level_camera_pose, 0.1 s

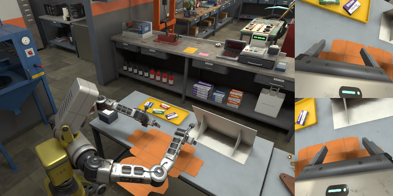R 237 975 943, 32 77 55, 81 8 -58, 110. L 9 977 1107, 41 77 49, 82 -7 -57, 110. Base. Camera 1883, -2 56 83, 100 3 0
R559744486532577555581508442110 L502744527541577549582493443110 B500500500

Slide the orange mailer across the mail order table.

R564753490533577555581507442110 L507753531541577549581493442110
